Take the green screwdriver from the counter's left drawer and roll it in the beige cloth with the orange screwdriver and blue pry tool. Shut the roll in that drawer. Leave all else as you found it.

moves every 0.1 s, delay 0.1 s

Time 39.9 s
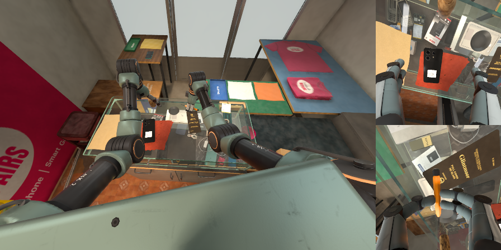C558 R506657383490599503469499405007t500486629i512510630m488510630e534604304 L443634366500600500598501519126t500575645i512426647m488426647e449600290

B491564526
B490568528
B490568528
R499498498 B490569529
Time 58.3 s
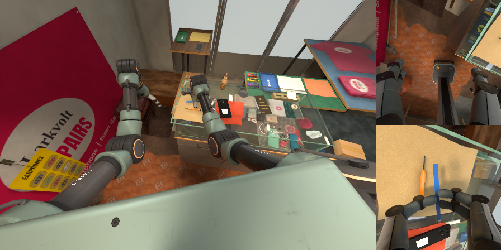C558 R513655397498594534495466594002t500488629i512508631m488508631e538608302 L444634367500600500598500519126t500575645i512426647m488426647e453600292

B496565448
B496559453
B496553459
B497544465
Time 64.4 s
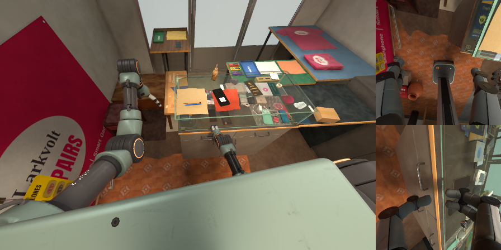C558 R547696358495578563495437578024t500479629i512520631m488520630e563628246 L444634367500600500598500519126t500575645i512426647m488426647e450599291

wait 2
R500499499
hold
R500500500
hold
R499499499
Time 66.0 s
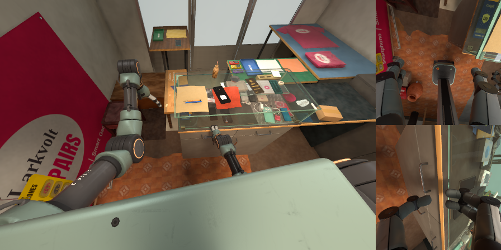C558 R546697358496578562495438578024t500479629i512520631m488520630e563628247 L444635367500600500598500519126t500575645i512426647m488426647e450600291

R500519499e499520501 L500519498e499520501
R500519499e499521501 L500518498e499520501
R500520499e499522501 L500521498e499521501
R500520499e499522501 L500520499e499520501
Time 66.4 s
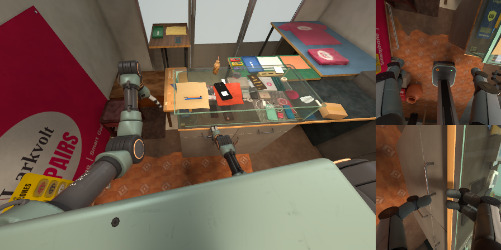C558 R547698358496578562495437578024t500479629i512520631m488520630e563628247 L444636367500600500598500519126t500575645i512426647m488426647e450600291

R500521499e499522501 L500521499e499520501
R500520499e499521501 L500519499e499520501
R500519499e499521501 L500519498e499520501
R500519499e499521501 L500519498e499520501
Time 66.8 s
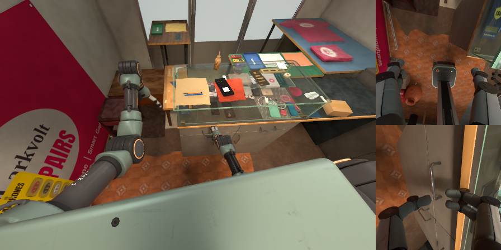C558 R547698358496578562495437578024t500479629i512520631m488520630e563628247 L444636367500600500598500519126t500575645i512426647m488426647e451600291

R500516499e499521500 L499517499e499519502
R500510499e500518499 L499511499e499515503
R499504500
L500499499
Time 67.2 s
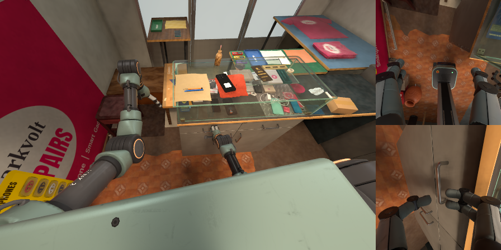C558 R547696358496578562495437578024t500479629i512520631m488520630e563628246 L444634367500600500598500519126t500575645i512426647m488426647e450600291

R500499499
hold
hold
R501509507
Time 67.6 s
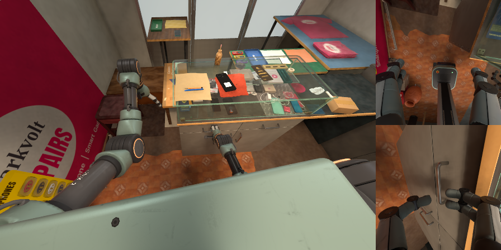C558 R547696358495578562495437578024t500479629i512520631m488520630e563628246 L444634367500600500598500519126t500575645i512426647m488426647e450599292

R502519514
R502523518501500499500
R501521517
R500518515
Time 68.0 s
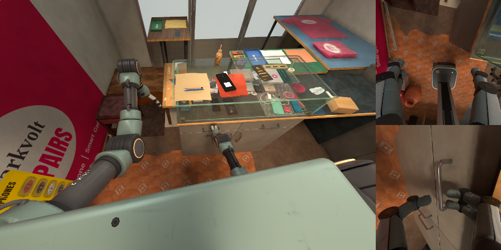C558 R547704364496578563495437577024t500479629i512520631m488520630e563628253 L444634367500600500598500519126t500575645i512426647m488426647e450599291

R499514511t500506500i500496500m500496500
R499510507i500495500
R499507504t500506500i500495500m500495500
R500507502i500495500m500495500
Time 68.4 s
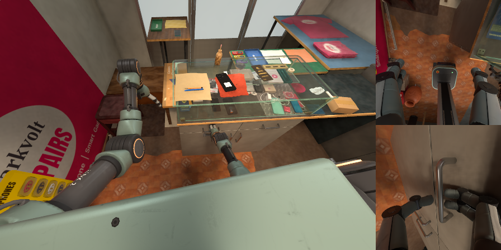C558 R547709369496578563495437577017t500483629i512517631m488517630e561628261 L444634367500600500598500519126t500575645i512426647m488426647e451600291

R500506502t500502500i500500499m500501500
R500504501t500502500i500501500
R500503501t500503500m500502500
R500501500t500503500
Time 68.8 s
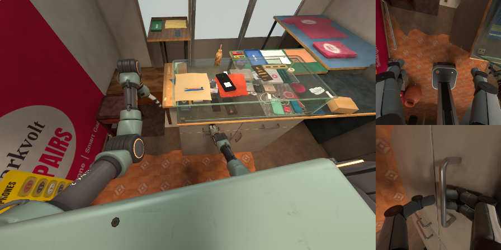C558 R547712370496577563495437577012t500486629i512516630m488516630e561628264 L444634367500600500598500519126t500575645i512426647m488426647e451600292

R500499498t500504500
R500499494
R501499488t500503500
R501499479t500503500
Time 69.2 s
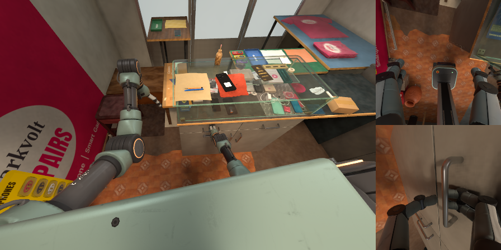C558 R547712368496577563495437577010t500490629i512517631m488518631e561628263 L444634367500600500598500519126t500575645i512426647m488426647e450599291

R502499469t500503500
R502499455t500503500m500496497
R503499445t500499499i500494496m500494496
R503499443t500503496i500491495m500491495
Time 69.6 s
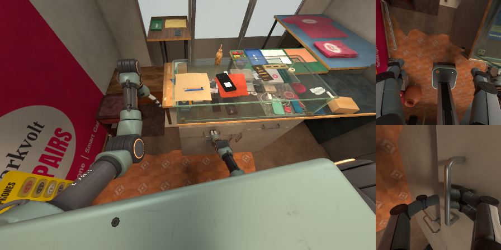C558 R548713355496578563494437578009t500494629i512520633m488521632e562628252 L444634366500600500598500519126t500575645i512426647m488426647e451600290

R503499445t500508493i500488493m500488494
R503499446t500511492i500486493m500487493
R503499447
R503499448t500506497i500492496m500492496
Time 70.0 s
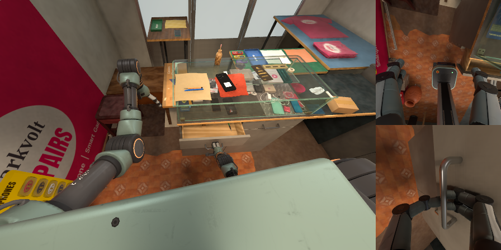C558 R549713333496578562495437578000t500500624i512510628m488511628e564626232 L444634367500600500598500519126t500575645i512426647m488426647e450599291

R503498447t500507497i500493497m500493497
R503498446i500493497m500492497
R503498448t500508496i500492497m500492497
R502498456t500508495i500492496
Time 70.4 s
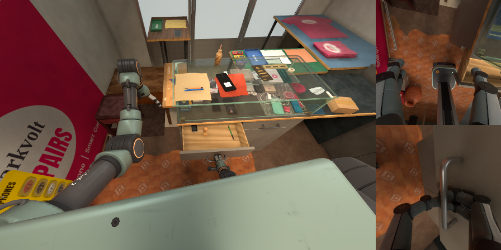C558 R551713312496578563495437578000t500501625i512508628m488508628e565619216 L444634367500600500598500519126t500575645i512426647m488426647e450599292

R502498464t500509494i500491496m500492496
R501498473m500492496
R501498480t500509494i500491496m500491496
R500498487i500491495
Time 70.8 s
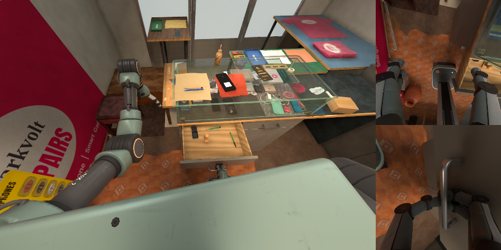C558 R551713299496578563495437577000t500502626i512507629m488507628e565613206 L444634367500600500598500519126t500575645i512426647m488426647e450599292

R500498494m500491495
Rt500510493i500490495m500491495
hold
L499500498500501500500t500496500i500504500m500504500
R500498498t500502497i500496497m500496497 L495502494501507501500t500488500i500512500m500512500
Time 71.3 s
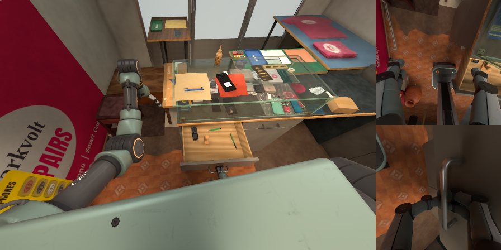C558 R552713297496578563495437578000t500502626i512506629m488507629e565612204 L444634367500600500598500519126t500575645i512426647m488426647e450599292

Rt500489502i500506500m500505500 L491504489503515502500t500488500i500512500m500512500
R500498497t500480503i500512501m500512501 L486506484504522503500t500490500i500511500m500511500
R500498496t500483504i500512501 L484507481504526503500t500493500i500511500m500511500
Rt500486502i500510501m500510501 L483508480503528504500t500494500i500511500m500511500
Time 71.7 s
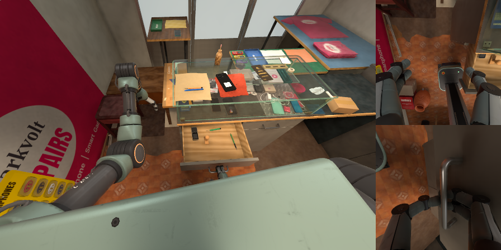C558 R552713297496578563495437577000t500494628i512510630m488511630e565612204 L441636364498600503600502499107t500563646i512439647m488439647e450604287

R500498497i500507500m500506500 L482509479503529505500t500494500i500511500m500511500
R500497497i500504500m500504500 L482509478502530506500t500494499i500511499m500511499
R500496497i500502500m500503500 L482508477502530506500t500493500i500511495m500511495
R500493495m500501500 L484507477503530506500t500492499i500512490m500512490
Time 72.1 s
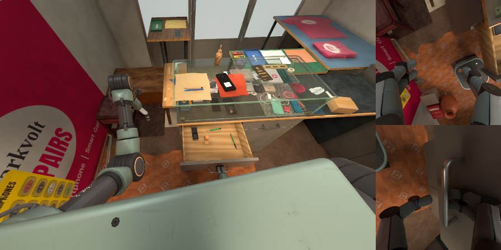C558 R552712296496578563495437577023t500480630i512521631m488521631e565611203 L433640356494599510591510459087t500555646i512452647m488452647e449613278

R500491493i500499500 L484508476503530506500t500491499i500513485m500513485
R501486490i500498500m500499500 L485507476503529508500t500491496i500511488m500511488
R501481488i500497500m500498500 L486507476503529510500t500491493i500510493m500510493
R501472491501501501500m500497500 L488507476503529512500t500491490i500510498m500510498
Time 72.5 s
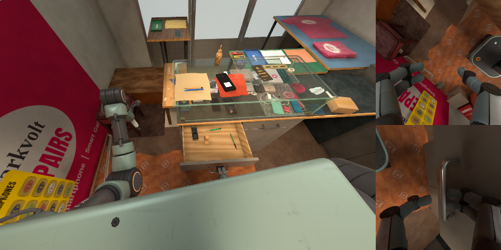C558 R552709294496578563494437578025t500480630i512521631m488522631e565608200 L427643346490598518564520426060t500545644i512468633m488468633e447620266

R502464496502502501500 L489507476503529513500t500488487i500513499m500513499
R502455505504502501500 L490506476503528514500t500490491i500512500m500512500
R502450514505502501500 L490506475502527515500t500492495i500505500m500505500
R502450521505503501500 L491506476501526516500t500494498i500504500m500504500
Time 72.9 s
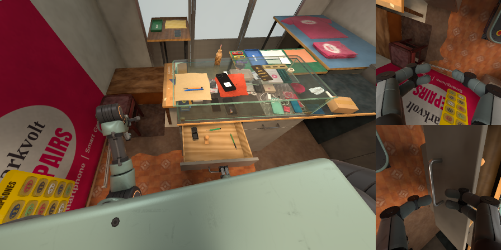C558 R553694293497576565497435576022t500480630i512519631m488520631e565601193 L421646337482594528523532408034t500531631i512481631m488481631e448626251

R502450527505503502500 L492506477501526517500t500494500
R502453533505503502500 L493506477501526518500t500492500
R501456536505502502500 L493505477500526520500t500493500
R501458539505502501500 L493505477499526520500t500494500
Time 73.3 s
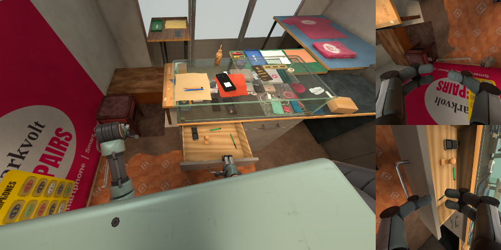C558 R553675302497572569501431572022t500480630i512519631m488519631e566599191 L418648329473589538484534407024t500525630i512484631m488484631e452628234

R500459541505502501500 L494505478499524518500t500495500
R500461543505502501500 L495505481499521515500t500499499i500502499m500502499
R499462544505502501500 L496504485500517513500t500496497i500504498m500504498
R499463546505502501500 L498502492500510508500t500499499i500501499m500501499
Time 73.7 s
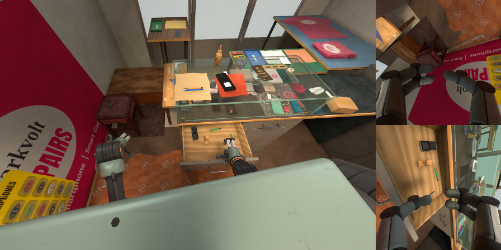C558 R554656321498566575505425566022t500480630i512519631m488519631e569608200 L415651319465580549441522422016t500518630i512485631m488485631e453626216

R499463547505502502500 Lt500496498i500502499m500502499
R500466546505502502500 Lt500500501i500498501m500498501
R500466547505502501500 L500500500
R500466546504502501500
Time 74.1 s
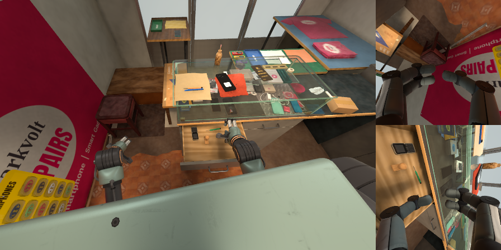C558 R553642339499561579508421561022t500480630i512519631m488519631e573620219 L414651317464577552433518428012t500515628i512487629m488487629e453625211

R499465545504502501500
R500464547504503502500 Lt500500501
R500466546503502502500
R500465547503502502500
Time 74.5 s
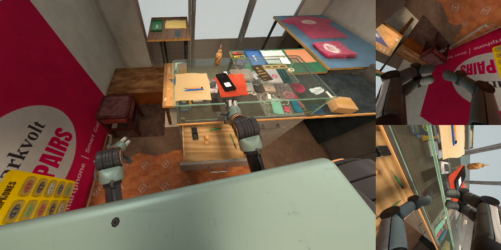C558 R553627358500556583511418556022t500480630i512519631m488519631e574627243 L414651316464578552433518428014t500516629i512485630m488485630e453625211

R500465546503502502500
R500464546502502502500
R500465544502501502500
R500470538502501502500
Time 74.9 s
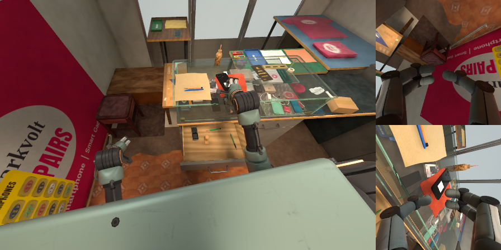C558 R553611381501553585516416552022t500480630i512519631m488519631e573626270 L414651316464578552433518428014t500516630i512485630m488485630e453625211

R500476529501501502500
R500485516
hold
hold
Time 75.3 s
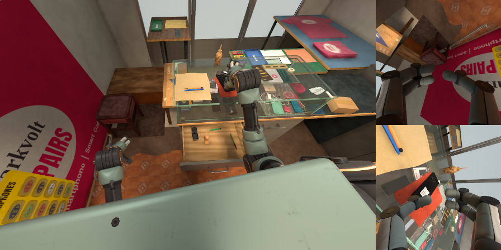C558 R553601394501552585519416551022t500480630i512519631m488519631e571621285 L414651316464578552433518428014t500516630i512485630m488485630e453625210

hold
hold
hold
hold
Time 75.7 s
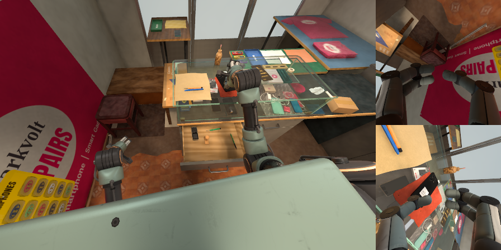C558 R553601394501552585519416551022t500480630i512519631m488519631e571621285 L414651316464578552433518428014t500516630i512485630m488485630e453625211

R500499499
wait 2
B500498498
B501491493
L500499499 B501480485
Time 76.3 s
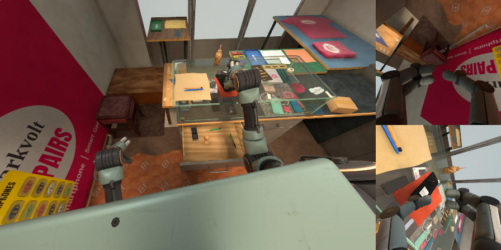C558 R554601394501552585519416551022t500480630i512519631m488519631e571621285 L414651316464578552433518428014t500516630i512485630m488485630e453625211

B502469477
L505497500 B502458469
B502451463
B502443456
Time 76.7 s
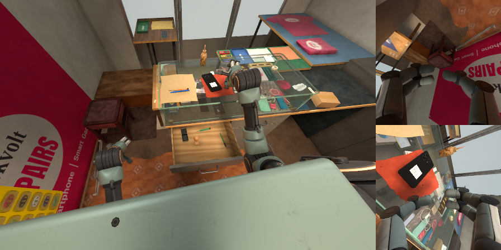C558 R554601394501552585519416551022t500480630i512519631m488519631e569621285 L415651316465578552433518428014t500516630i512485630m488485630e452625209

B502439453
B501434449
B501432448
B501430446
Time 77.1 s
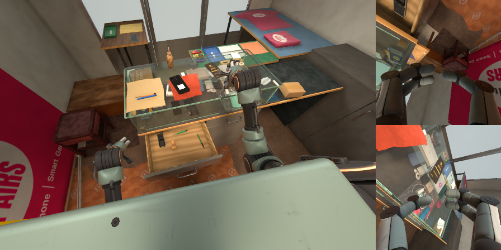C558 R554601394501552585519416551022t500480630i512519631m488519631e572621285 L414651316464578552433518428014t500516630i512485630m488485630e453625210

B502431447
B502435450
B502438452
B502445457
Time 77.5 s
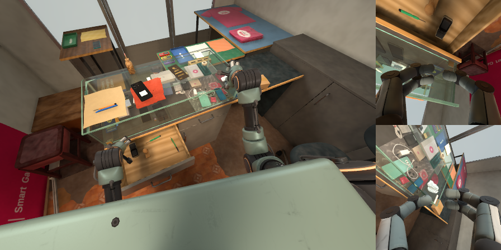C558 R553602394501552585519416551022t500480630i512519631m488519631e566621285 L414651316464578552433517428014t500516630i512485630m488485630e449625208

B502453463
B501462470
B501472478
B501482486
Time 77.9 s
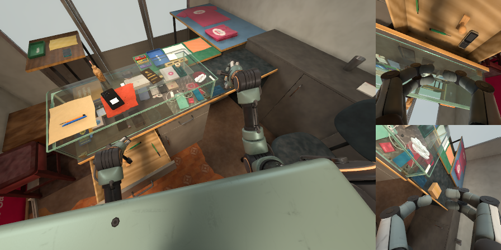C558 R553602394500552585519416551022t500480630i512519631m488519631e567621285 L413651316464577552433517428014t500516630i512485630m488485630e449625209

B501492494
hold
hold
hold
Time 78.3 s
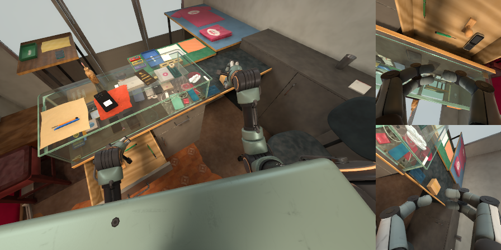C558 R553601394501552585519416551022t500480630i512519631m488519631e570621285 L414651316464578552433518428014t500516630i512485630m488485630e452625210

hold
hold
L501511499
L499525498500500501500
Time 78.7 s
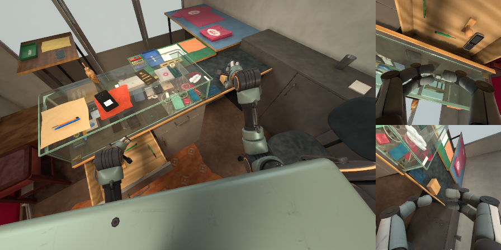C558 R553601394501552585519416551022t500480630i512519631m488519631e571621285 L414651316464577552433518428014t500516630i512485630m488485630e452625210

L498536498
L498542498
L499545497
L500544497
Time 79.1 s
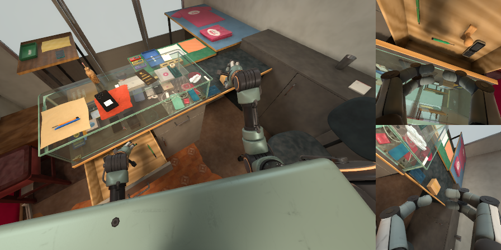C558 R553601394501552585519416551022t500480630i512519631m488519631e571621285 L414668316464577552433517428014t500516630i512485630m488485630e452625208

L500537497
L500529498500501499500
L500516498
L500505499
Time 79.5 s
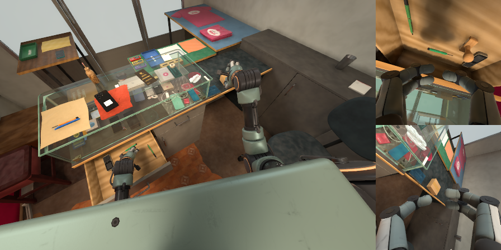C558 R553601394501552585519416551022t500480630i512519631m488519631e571621285 L414683315464578552433517428014t500516630i512485630m488485630e450625207

hold
hold
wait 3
L500498500
hold
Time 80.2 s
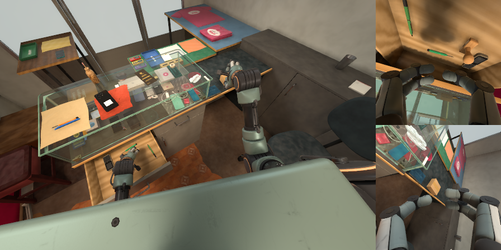C558 R553601394501552585519416551022t500480630i512519631m488519631e571621285 L414683315465578552433517428014t500516630i512485630m488485630e450625207

L500499499
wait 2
L495510507503500502500
L491522516505500504500
L488530522506500505500
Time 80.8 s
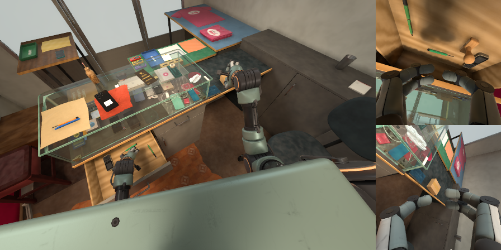C558 R553601394501552585519416551022t500480630i512519631m488519631e571621285 L413685316464576553432518429014t500516630i512485630m488485630e449625209

L486534525506500505500
L485536526507500505500
L485534525507500506500
L486531524507501505500
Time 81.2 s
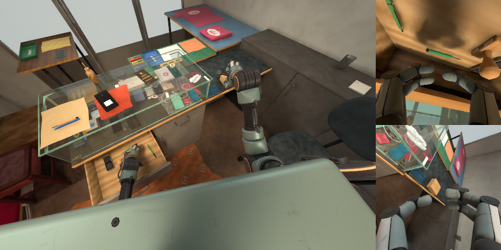C558 R553601394501552585519416551022t500480630i512519631m488519631e571621285 L407699327458568560431519430014t500516630i512485630m488485630e445628220

L487525523506501504500
L487515522504500503500
L487507521502500502500
L486504520502500502500
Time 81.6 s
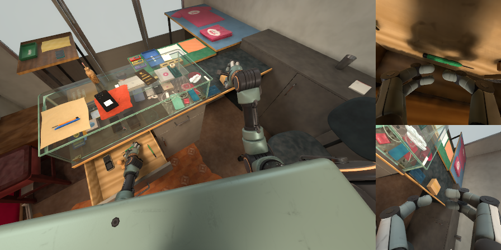C558 R553601394501552585519416551022t500480630i512519631m488519631e571621285 L401709338455560566429520432014t500516630i512485630m488485630e441628235

L487503519502500501500
L490503516502500501500
L492503512
L496505506499500499500
